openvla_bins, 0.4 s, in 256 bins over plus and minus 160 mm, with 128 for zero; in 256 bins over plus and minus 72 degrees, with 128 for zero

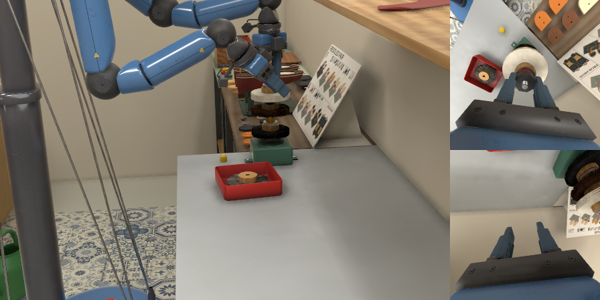R 146 -163 1759, 70 58 43, -31 -29 90, 48. L 133 -223 1967, 3 95 31, 82 -21 54, 38. Base. Camera 682, -4 -95 -32

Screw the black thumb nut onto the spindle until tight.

128 128 128 128 128 128 131 128 128 128 131 209 155 77 128 128 128
